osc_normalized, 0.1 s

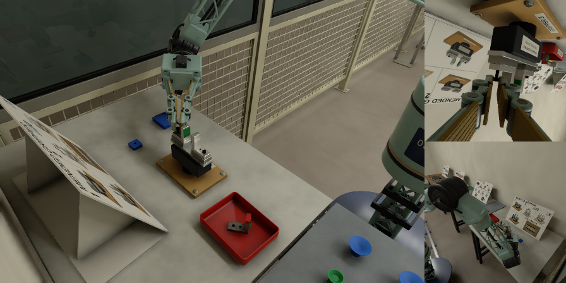R 768 -485 133, 65 73 -19, -75 66 -3, 9. Camera 1172 64 635, -53 -55 -64, -73 68 3

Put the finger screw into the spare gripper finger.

[0.001, -0.001, -0.015, 0.000, 0.000, 0.000, 1.00]
